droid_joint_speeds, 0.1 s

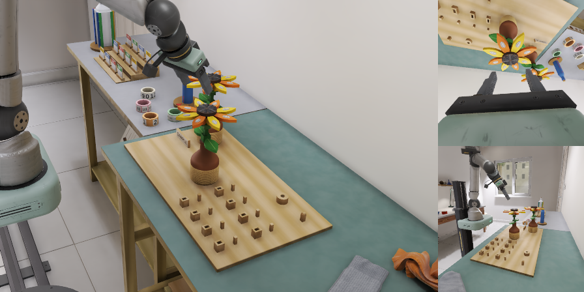R joints -40 5 -77 113 40 55 103, 475 -172 315, 49 20 -85, -36 93 1, 64. Torso joints 468. Base. Camera -49 -1157 816, 44 73 -52, 87 -49 5

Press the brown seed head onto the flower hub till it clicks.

done
